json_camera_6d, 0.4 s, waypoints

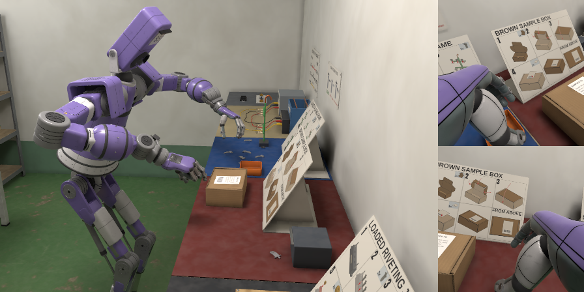R -85 117 1525, 38 71 59, 90 -13 -42, 40, tips 15 9 124, 15 84 125, 6 43 75, -10 40 66. L 54 -47 1930, 0 99 -11, -92 4 40, 50, tips 15 -14 124, 21 -80 126, 4 -79 126, -13 -80 122. Base. Camera 1586, 0 -94 -33
{"right": {"position": [-0.085, 0.117, 1.525], "rotation": [0.217, -0.692, 0.688, 0.900, -0.132, -0.416], "gripper": 0.040, "thumb": [0.015, 0.009, 0.124], "index": [0.015, 0.084, 0.125], "middle": [0.006, 0.043, 0.075], "ring": [-0.010, 0.040, 0.066]}, "left": {"position": [0.054, -0.047, 1.930], "rotation": [-0.400, -0.103, -0.911, -0.917, 0.041, 0.398], "gripper": 0.050, "thumb": [0.015, -0.014, 0.124], "index": [0.021, -0.080, 0.126], "middle": [0.004, -0.079, 0.126], "ring": [-0.013, -0.080, 0.122]}, "base": [0.000, 0.000, 0.000]}

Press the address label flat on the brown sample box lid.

{"right": {"position": [-0.101, 0.105, 1.479], "rotation": [0.096, -0.679, 0.728, 0.969, -0.104, -0.225], "gripper": 0.039, "thumb": [0.015, 0.009, 0.124], "index": [0.015, 0.084, 0.125], "middle": [0.006, 0.043, 0.075], "ring": [-0.010, 0.041, 0.066]}, "left": {"position": [0.067, -0.068, 1.961], "rotation": [-0.376, -0.099, -0.921, -0.926, 0.057, 0.372], "gripper": 0.050, "thumb": [0.015, -0.014, 0.124], "index": [0.021, -0.079, 0.126], "middle": [0.004, -0.079, 0.126], "ring": [-0.013, -0.079, 0.122]}, "base": [0.000, 0.000, 0.000]}
